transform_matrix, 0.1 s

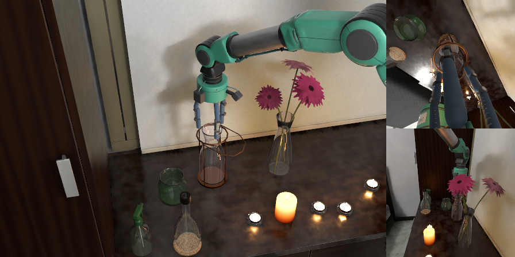R 515 -725 251, 0 0 -100, 0 -100 0, 80. Camera 883 470 1293, -19 -74 -64, -96 27 -3
matrix: 1.000 0.001 0.003 0.515 0.001 -1.000 0.001 -0.725 0.003 -0.001 -1.000 0.251; gripper: 0.080

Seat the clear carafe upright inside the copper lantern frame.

matrix: 1.000 0.000 0.002 0.515 0.000 -1.000 0.001 -0.725 0.002 -0.001 -1.000 0.287
